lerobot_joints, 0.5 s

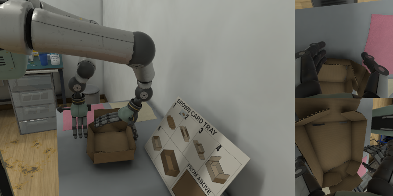R joints 83 10 -122 75 -63 31 -14, 417 -57 95, -50 9 -86, -84 16 51, 126, tips 0 -103 125, 23 102 129, 0 102 129, -23 101 129. L joints 74 19 -123 119 -62 -31 86, 284 83 57, 0 -1 -100, 19 98 -1, 94, tips 0 57 145, 23 -55 147, 0 -55 147, -23 -55 147. Torso joints 857. Base. Camera 202 -793 670, 39 80 -45, 91 -41 8
{"right_j1.pos": 82.6, "right_j2.pos": 10.1, "right_j3.pos": -122.0, "right_j4.pos": 74.9, "right_j5.pos": -63.3, "right_j6.pos": 31.0, "right_j7.pos": -14.2, "right_grip.pos": 100, "right_thumb_x.pos": 0.0, "right_thumb_y.pos": -102.6, "right_thumb_z.pos": 124.6, "right_index_x.pos": 23.0, "right_index_y.pos": 102.1, "right_index_z.pos": 128.7, "right_middle_x.pos": 0.0, "right_middle_y.pos": 102.0, "right_middle_z.pos": 128.7, "right_ring_x.pos": -23.0, "right_ring_y.pos": 101.0, "right_ring_z.pos": 129.5, "left_j1.pos": 74.5, "left_j2.pos": 18.7, "left_j3.pos": -123.0, "left_j4.pos": 119.3, "left_j5.pos": -62.1, "left_j6.pos": -31.3, "left_j7.pos": 86.4, "left_grip.pos": 74, "left_thumb_x.pos": 0.0, "left_thumb_y.pos": 56.6, "left_thumb_z.pos": 145.3, "left_index_x.pos": 23.0, "left_index_y.pos": -54.8, "left_index_z.pos": 146.8, "left_middle_x.pos": 0.0, "left_middle_y.pos": -55.0, "left_middle_z.pos": 146.9, "left_ring_x.pos": -23.0, "left_ring_y.pos": -55.0, "left_ring_z.pos": 147.0, "t1.pos": 856.7, "forward.pos": 0.0, "left.pos": 0.0, "turn_left.pos": 0.0}

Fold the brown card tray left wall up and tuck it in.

{"right_j1.pos": 82.6, "right_j2.pos": 10.7, "right_j3.pos": -121.5, "right_j4.pos": 76.5, "right_j5.pos": -63.3, "right_j6.pos": 30.1, "right_j7.pos": -13.3, "right_grip.pos": 100, "right_thumb_x.pos": 0.0, "right_thumb_y.pos": -103.0, "right_thumb_z.pos": 125.0, "right_index_x.pos": 23.0, "right_index_y.pos": 101.8, "right_index_z.pos": 128.6, "right_middle_x.pos": 0.0, "right_middle_y.pos": 101.4, "right_middle_z.pos": 129.2, "right_ring_x.pos": -23.0, "right_ring_y.pos": 102.0, "right_ring_z.pos": 128.6, "left_j1.pos": 75.7, "left_j2.pos": 18.5, "left_j3.pos": -122.9, "left_j4.pos": 118.4, "left_j5.pos": -61.6, "left_j6.pos": -29.6, "left_j7.pos": 85.7, "left_grip.pos": 75, "left_thumb_x.pos": 0.0, "left_thumb_y.pos": 56.2, "left_thumb_z.pos": 145.2, "left_index_x.pos": 23.0, "left_index_y.pos": -54.5, "left_index_z.pos": 146.8, "left_middle_x.pos": 0.0, "left_middle_y.pos": -54.6, "left_middle_z.pos": 146.8, "left_ring_x.pos": -23.0, "left_ring_y.pos": -55.7, "left_ring_z.pos": 146.5, "t1.pos": 856.2, "forward.pos": 0.0, "left.pos": 0.0, "turn_left.pos": 0.0}
